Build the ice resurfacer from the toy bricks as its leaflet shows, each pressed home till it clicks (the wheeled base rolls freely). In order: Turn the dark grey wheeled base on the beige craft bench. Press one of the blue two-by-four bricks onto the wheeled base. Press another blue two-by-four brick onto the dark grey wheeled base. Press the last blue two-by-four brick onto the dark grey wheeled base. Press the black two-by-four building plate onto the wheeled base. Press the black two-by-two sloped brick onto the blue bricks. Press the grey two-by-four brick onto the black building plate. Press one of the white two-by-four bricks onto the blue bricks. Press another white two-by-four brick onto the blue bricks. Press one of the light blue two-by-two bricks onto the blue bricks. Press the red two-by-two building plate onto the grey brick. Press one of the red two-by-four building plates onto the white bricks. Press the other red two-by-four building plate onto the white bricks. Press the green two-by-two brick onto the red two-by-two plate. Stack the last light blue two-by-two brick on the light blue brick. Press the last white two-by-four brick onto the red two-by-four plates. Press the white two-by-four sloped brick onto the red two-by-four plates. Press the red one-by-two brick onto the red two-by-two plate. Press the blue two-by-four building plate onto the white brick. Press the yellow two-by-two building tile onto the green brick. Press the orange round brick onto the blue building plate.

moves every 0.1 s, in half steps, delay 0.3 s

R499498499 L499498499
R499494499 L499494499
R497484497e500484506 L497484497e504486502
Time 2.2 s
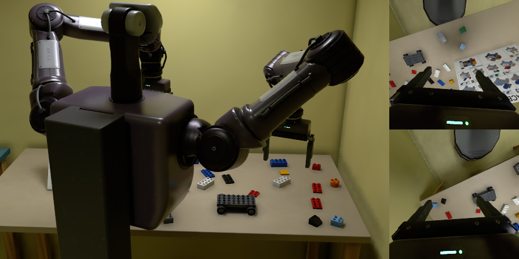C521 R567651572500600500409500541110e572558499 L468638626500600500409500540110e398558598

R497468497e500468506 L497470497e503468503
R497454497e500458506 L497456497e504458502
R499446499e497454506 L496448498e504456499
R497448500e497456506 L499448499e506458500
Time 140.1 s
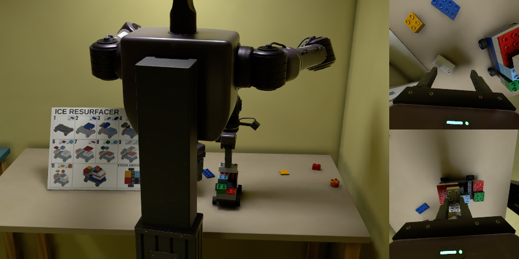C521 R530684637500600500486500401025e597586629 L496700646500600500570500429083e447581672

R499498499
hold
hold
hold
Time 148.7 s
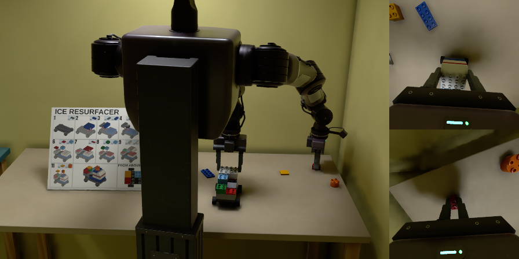C521 R621712690500600500471500404015e590605630 L532693644500600500599500484064e469593665

L496502498
L496492498
L496488498
hold
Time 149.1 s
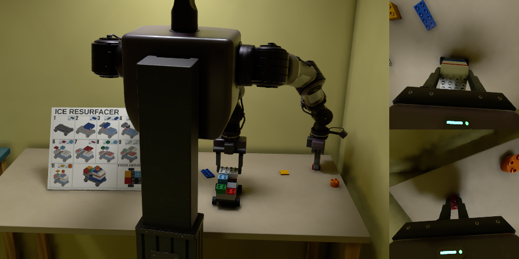C521 R621712690500600500471500404015e590605630 L532694644500600500599500484064e469594665

hold
hold
hold
hold
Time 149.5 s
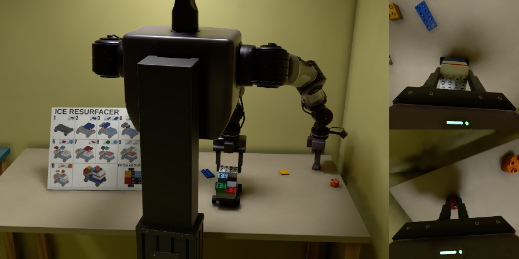C521 R622712690500600500470500404015e590605630 L532693644500600500599500484063e469593665

R493496493
hold
R496494493
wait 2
L499488499
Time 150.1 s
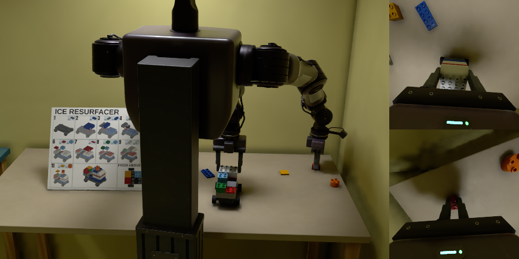C521 R621712690500600500471500404015e591604630 L532693644500600500599500484063e469593665

L499480499
hold
L497494497
hold
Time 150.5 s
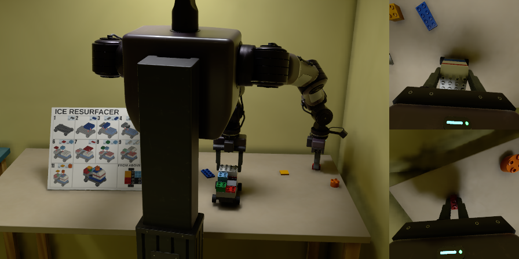C521 R621712690500600500470500404015e591604630 L532692644500600500599500484063e469593666

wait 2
L499498496
L497498494
L498504491
L499510493
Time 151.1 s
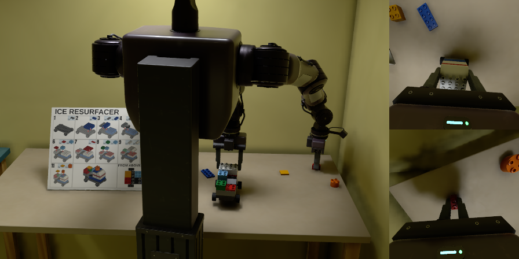C521 R621712690500600500471500404015e591604630 L532691644500600500599500484063e468592666

L499510496
L497506497
L494504497
hold
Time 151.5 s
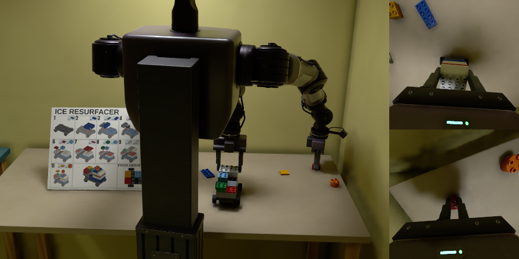C521 R621712690500600500471500404015e591604630 L532692643500600500599500484063e469593665

L493500498
L493500498
L496508498
L499514499
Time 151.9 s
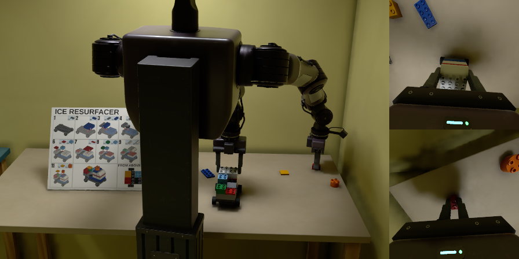C521 R621712690500600500470500404015e591604630 L532694643500600500599500484063e469594665

L501518499
L501524499
L501524499
L500516500
